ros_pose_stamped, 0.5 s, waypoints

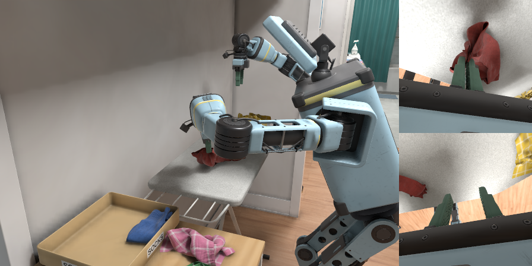R 482 -376 1170, 0 0 -100, -7 -100 0, 49. L 496 120 995, 1 -33 -95, 45 -84 30, 4. Base. Camera 155 1249 1466, 30 -90 -33, -95 -32 -1
right_pose: {position: {x: 0.4819, y: -0.3757, z: 1.1701}, orientation: {x: -0.999, y: 0.034, z: 0.002, w: 0.002}}
right_gripper: {position: 0.0486}
left_pose: {position: {x: 0.4963, y: 0.1202, z: 0.9945}, orientation: {x: 0.959, y: 0.230, z: -0.032, w: 0.162}}
left_gripper: {position: 0.0044}
base: {forward: 0.0000, left: 0.0000, turn_left: 0.000}

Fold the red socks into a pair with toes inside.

right_pose: {position: {x: 0.4819, y: -0.3759, z: 1.1707}, orientation: {x: -0.999, y: 0.035, z: 0.002, w: 0.000}}
left_pose: {position: {x: 0.4809, y: 0.1519, z: 0.9561}, orientation: {x: 0.970, y: 0.194, z: -0.024, w: 0.145}}
left_gripper: {position: 0.0023}
base: {forward: -0.0001, left: 0.0001, turn_left: 0.000}
